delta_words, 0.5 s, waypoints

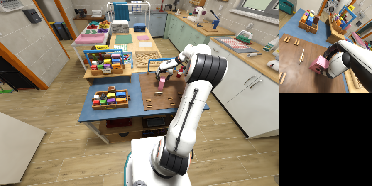R 211 563 645, -2 100 0, -96 -1 27, 38, tips 22 37 176, 34 97 178, 9 96 178, -14 57 89, -30 57 80. Base. Camera 686, 0 76 65, 100 0 0

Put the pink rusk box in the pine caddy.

R left 59 up 23 near 18 cw 6 close 15t501519496i499490498m500489497r499501492l500502494 B500500500
